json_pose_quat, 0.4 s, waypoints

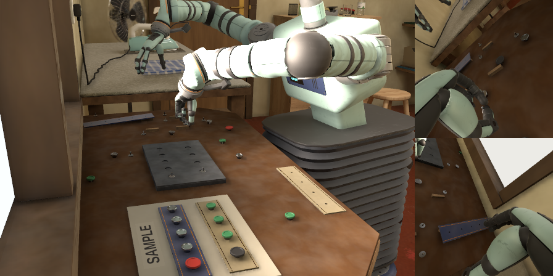R 521 -296 163, 0 0 -100, 91 42 0, 81, tips 13 -10 103, 18 89 104, 3 90 105. L 524 -11 56, 0 0 -100, -13 99 0, 3, tips 14 -27 91, 16 -48 92, 6 -37 54. Base. Camera 926 990 406, -40 -85 -34, -91 42 0
{"right": {"position": [0.521, -0.296, 0.163], "rotation": [0.001, -0.536, -0.844, 0.001], "gripper": 0.081, "thumb": [0.013, -0.010, 0.103], "index": [0.018, 0.089, 0.104], "middle": [0.003, 0.090, 0.105]}, "left": {"position": [0.524, -0.011, 0.056], "rotation": [0.001, -0.063, 0.998, -0.002], "gripper": 0.003, "thumb": [0.014, -0.027, 0.091], "index": [0.016, -0.048, 0.092], "middle": [0.006, -0.037, 0.054]}, "base": [0.000, 0.000, 0.000]}

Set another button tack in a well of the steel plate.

{"right": {"rotation": [0.001, -0.536, -0.844, 0.002]}, "left": {"position": [0.552, 0.058, 0.050], "rotation": [0.000, -0.064, 0.998, 0.001], "gripper": 0.000, "thumb": [0.015, -0.030, 0.090], "index": [0.016, -0.044, 0.090]}}
